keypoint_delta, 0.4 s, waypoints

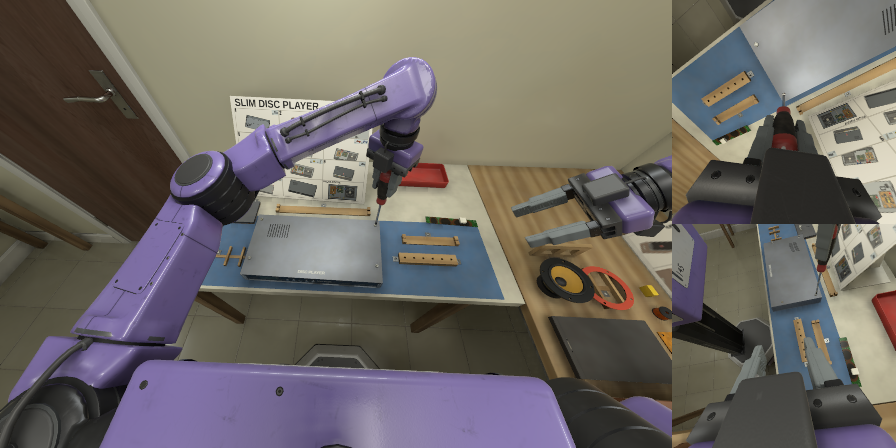R 344 331 227, -70 71 5, 7 0 100, 55. L 114 380 369, 0 100 0, -74 0 68, 30. Base. Head 2 55. Camera 589, 0 82 57, 100 0 0

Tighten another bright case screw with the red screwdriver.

R500500500 L502497499499501452504500545 B500500500
